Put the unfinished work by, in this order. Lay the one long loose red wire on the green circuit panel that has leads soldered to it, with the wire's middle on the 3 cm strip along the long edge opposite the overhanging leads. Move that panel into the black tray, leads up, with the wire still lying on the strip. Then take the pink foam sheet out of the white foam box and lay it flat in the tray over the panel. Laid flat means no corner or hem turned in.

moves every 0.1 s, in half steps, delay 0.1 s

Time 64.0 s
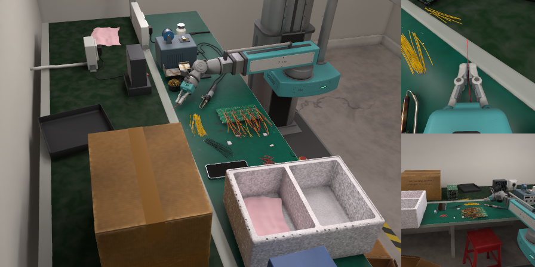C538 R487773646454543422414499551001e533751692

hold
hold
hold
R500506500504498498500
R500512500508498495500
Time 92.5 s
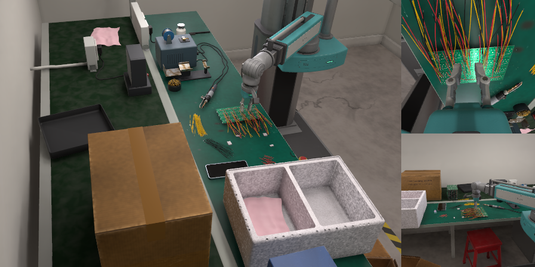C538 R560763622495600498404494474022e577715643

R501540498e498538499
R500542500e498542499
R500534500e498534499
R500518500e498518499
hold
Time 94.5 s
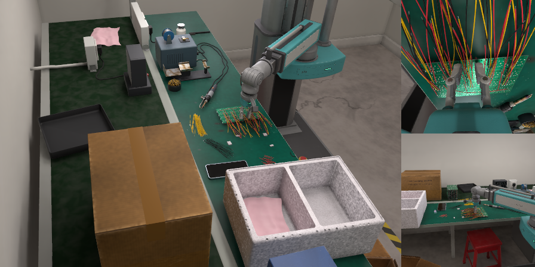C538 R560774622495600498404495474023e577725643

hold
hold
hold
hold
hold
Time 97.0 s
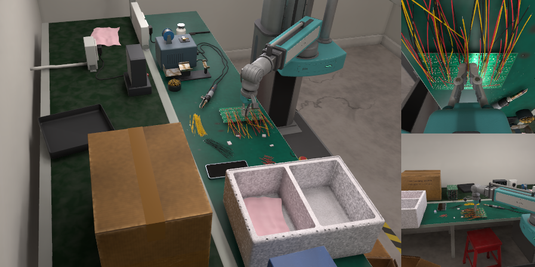C538 R560770622495600498404495474003e577721643

hold
R499498502500500500519
R500500500
hold
hold
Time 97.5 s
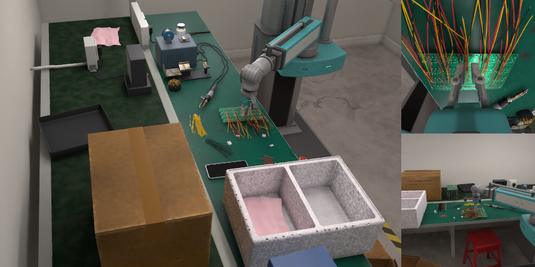C538 R560770622495600498404495474014e577721643

hold
hold
hold
hold
R507500497503510495500
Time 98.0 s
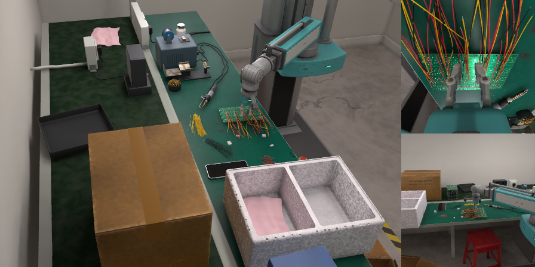C538 R560770622495600498404495474022e577721643

R510500494503520490500
R508500495502516492500
hold
hold
R500500500
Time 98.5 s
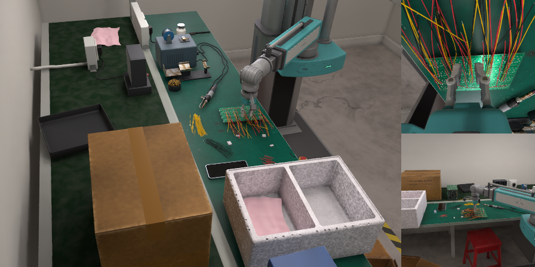C538 R562770621500600500401500484022e576721641

R500508500e500508500
R500518500e500518500
R500522500e500522500
R500514500e500514500
hold
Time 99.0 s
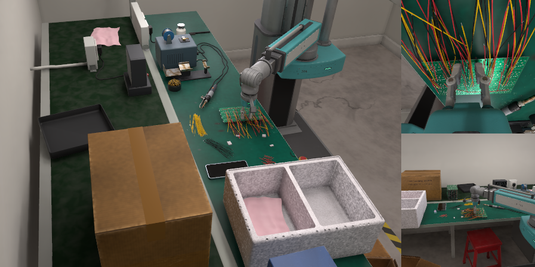C538 R562773621500600500401500484022e576724641

hold
R500498500500500500478
hold
R500500500
hold
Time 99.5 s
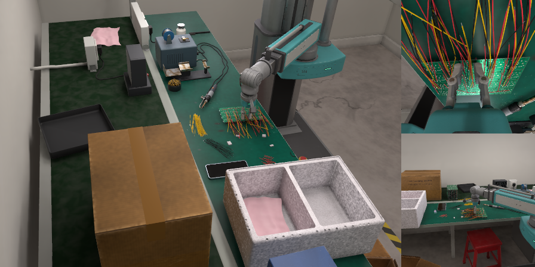C538 R562773621500600500401500484016e576725641

hold
hold
hold
hold
hold
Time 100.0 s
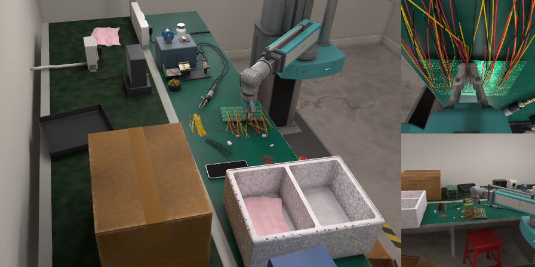C538 R562773621500600500401500483004e576725641

hold
R500498500
R500488500e500488500
R500476500e501476498
R500474500e501474498
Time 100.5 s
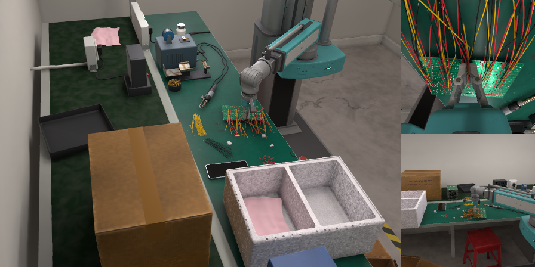C538 R562772621500600500401500484003e576724641

R500482500e501484498
R500494500e500496500
hold
hold
hold
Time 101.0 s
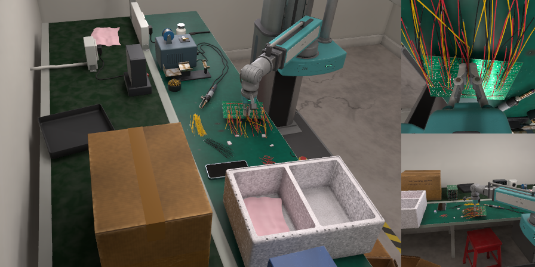C538 R562769621500600500401500484003e576720641

R500496500
R500484500e501486498
R500468500e501470498
R500454500e501460498
R500450500e500456500
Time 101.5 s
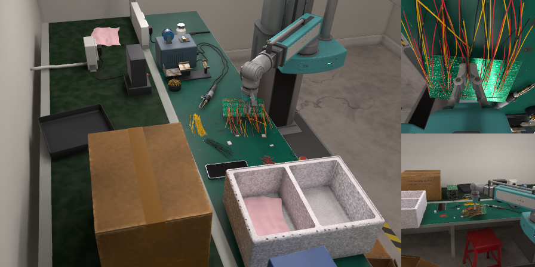C538 R562764621500600500401500484003e576717641

R500452500e500456500
R500460500e500462500
R500478500e500478500
hold
hold
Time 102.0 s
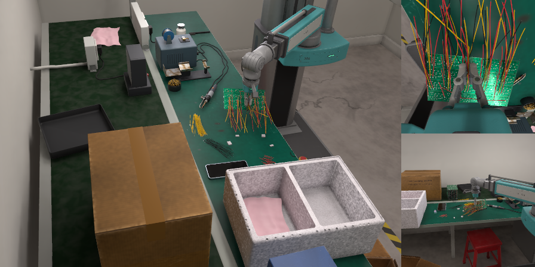C538 R562755621500600500401500484003e576706641

R500498500
R500486500e500486500
R500470500e500472500
R500460500e500460500
R500460500e500460500
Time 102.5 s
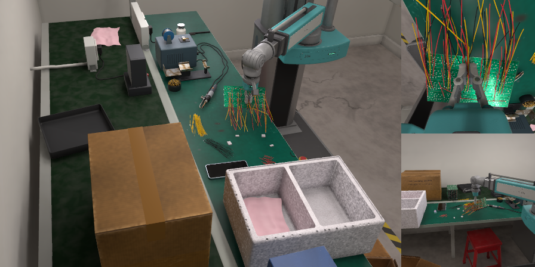C538 R562751621500600500401500484003e576703641

R500470500e500472500
hold
hold
hold
hold
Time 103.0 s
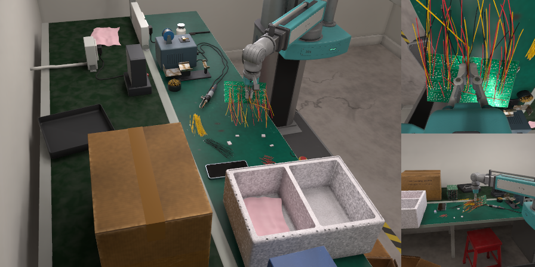C538 R562746621500600500401500484003e576697641

R490500501
R479500504
R466500506
R456500507
R444500508
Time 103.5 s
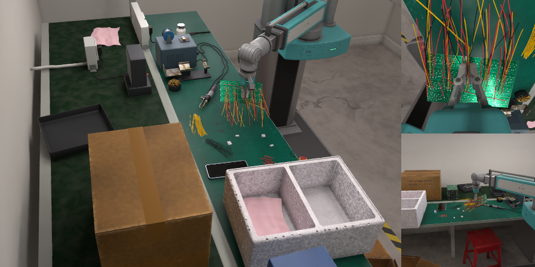C538 R556746622500600500401500484003e573697642

R434500510
R422500510501498503500
R412500511501494503500
R408500510501492503500
R406500509499492502500
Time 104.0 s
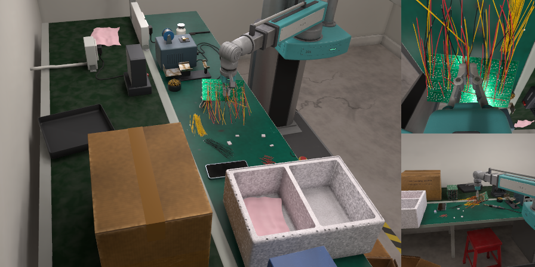C538 R535746625499600500402499481003e556697643

R407500508499492502500
R406500505501492503500
R407500500501492503500
R406500498501492503500
R408500494501492503500
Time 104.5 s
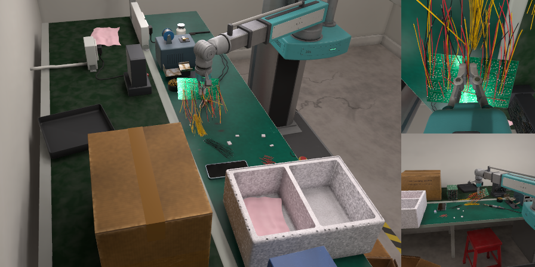C538 R510746626498600499404498473003e533697642

R407500491499492502500
R408500487499492502500
R407500484501492503500
R408500483501492503500
R409500481499492502500
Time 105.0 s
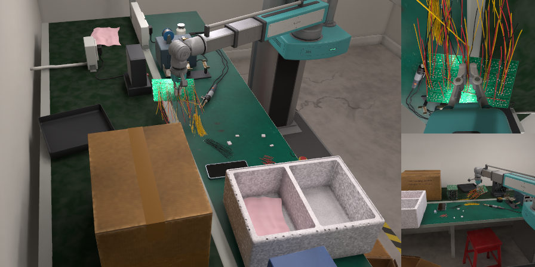C538 R484746623496600499406496466003e509697638

R409500481499492502500
R409500476499492502500
R409500476501492503500
R409500476501492503500
R410500475499492502500
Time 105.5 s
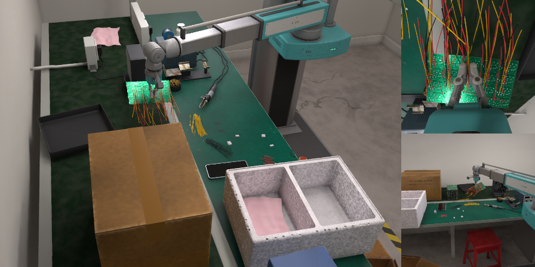C538 R459746617495600498409495459003e485697632

R410500475499492502500
R410500475498492503500
R410498475498492503500
R410500475499492502500
R411500473499492502500
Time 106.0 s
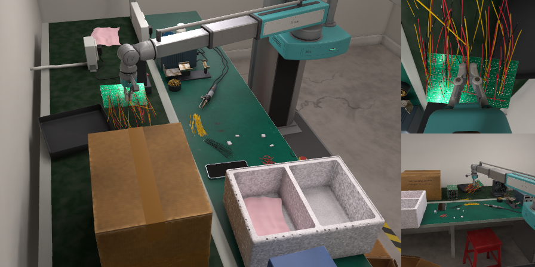C538 R434746610493600496413492452003e461697626

R411500473499492502500
R411498473499492502500
R411498473499492502500
R411500473499494502500
R421500476499494502500
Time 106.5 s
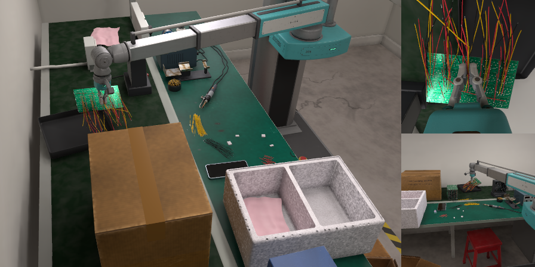C538 R409746603493600495417491446003e437697619

R431500480499494502500
R443498482
R453498486
R465498488
R476500493
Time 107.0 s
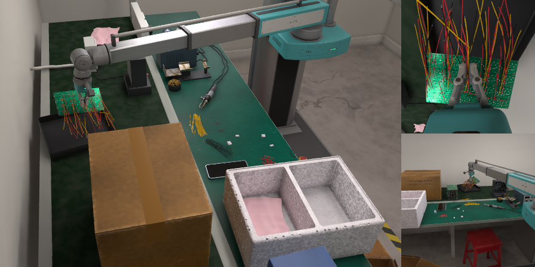C538 R393746598492600494418490443003e420697613

R488500497
hold
hold
hold
hold
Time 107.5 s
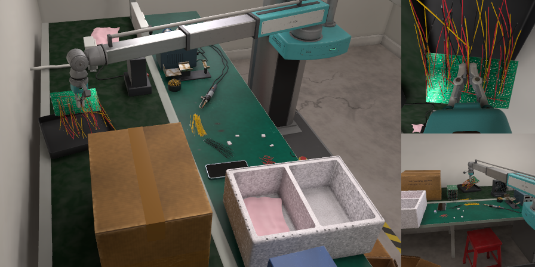C538 R390746597492600494418490443003e416697612

R500506500e501508498
R500522500e501524498
R500540500e501538498
R500552500e501544498
R500556500e501544498
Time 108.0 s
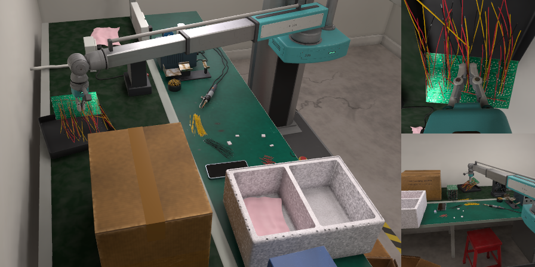C538 R390752597492600494418490443003e416702612

R500556500e501544498
R500554500e501544498
R500556500e503544499
R500554500e503544499
R502548501e503544499
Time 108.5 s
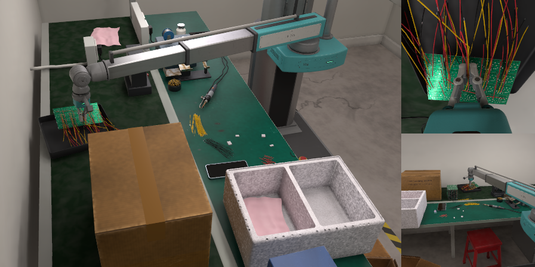C538 R390765597492600495418491443003e416715612

R502532501e504534500
hold
hold
hold
hold
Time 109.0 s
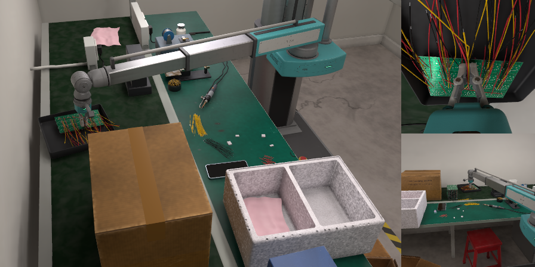C538 R390770597492600494418490443003e417721612

R493498496497500505500
R485498494495500509500
R485498494495500509500
R485498494495500509500
R491498495
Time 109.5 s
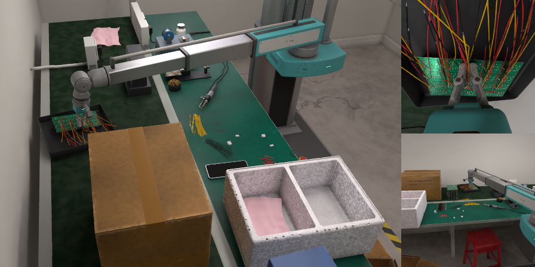C538 R388770596487599491419484444003e416721613

hold
R500500500499500502500
hold
hold
hold
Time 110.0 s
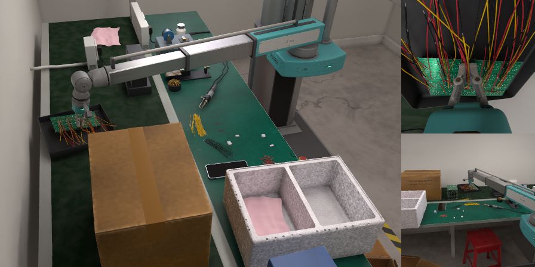C538 R387769596485598490419482444003e417721613

R500504500
R500510500e500512500
R500510500e500512500
hold
R502500501
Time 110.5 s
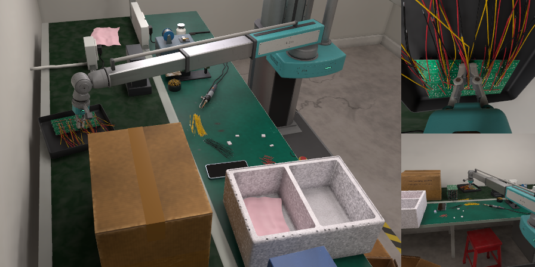C538 R387771596485598490419482444003e416723613

hold
hold
hold
hold
R500502500
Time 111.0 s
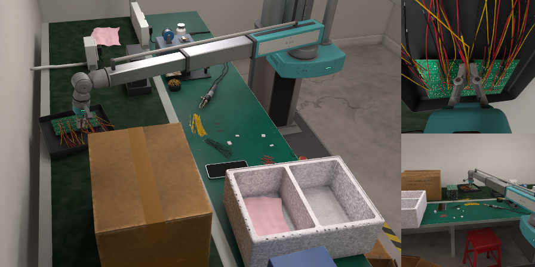C538 R387771596485598490419482444003e417723613

R500504500
hold
hold
R500500500500500500510
R500500500500500500509
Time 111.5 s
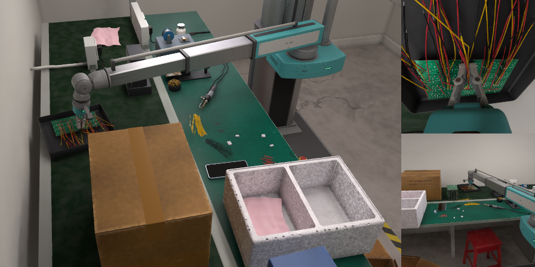C538 R387772596485598490419482444003e417724613

hold
hold
hold
hold
R500496500
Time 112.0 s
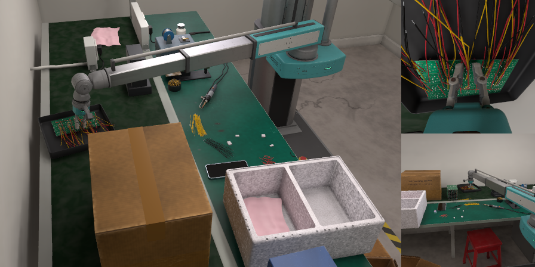C538 R387772596485598490419482444015e417724613

R500486500e498486499
R500470500e498470499
R500454500e500460500
R500446500e502456501
R500448500e500456500
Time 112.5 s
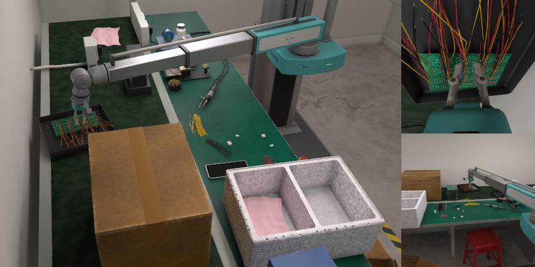C538 R387765596485598490419481444015e417718613

R500454500e498456499
R500470500e498470499
hold
hold
R499500502503496499507
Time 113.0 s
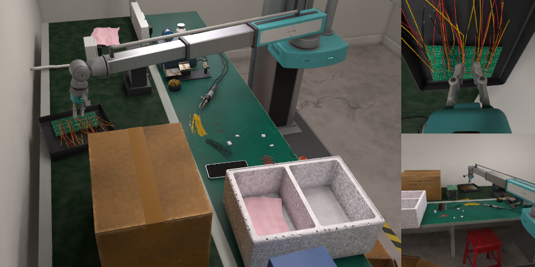C538 R387757596485598490419482444015e417709613

R501500503503490499500
R500500504503484499500
R500500507504480500500
R498500511506474501500
R498500511506468501500
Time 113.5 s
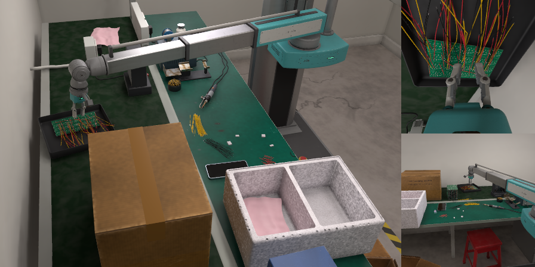C538 R387757597486599491428484433022e416709613

R498500511506466501500
R498500511506468501500
R498500511506468501500
R498500511506466501500
R498500511508466502500
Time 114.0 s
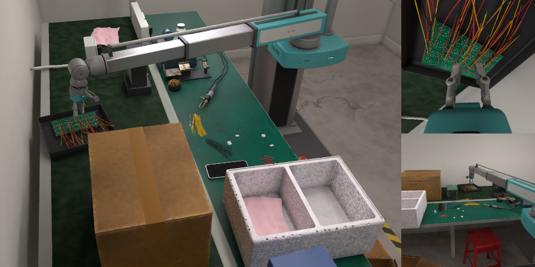C538 R386757600487599493452488413022e415709615

R498500511507468504500
R498500511505468503500
R500500512505468503500
R500500512506468506500
R498498511506466506500
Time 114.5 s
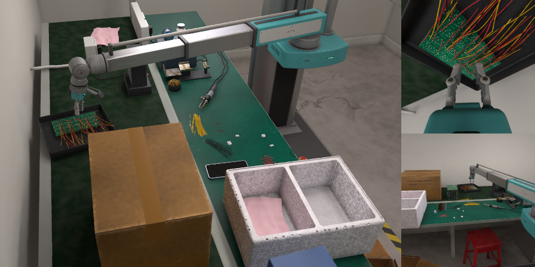C538 R386757603486599495482492402022e415709617

R498498511504466505500
R498498511504468505500
R500498512503468507500
R500498512503468507500
R500498512503468507500
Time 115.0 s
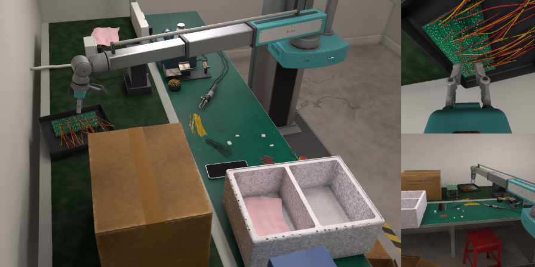C538 R386757606482598494513496401022e417709621

R498498511503468507500
R498498511501472505500
R499498509501476505500
R499500506501482503500
R500500504501488503500
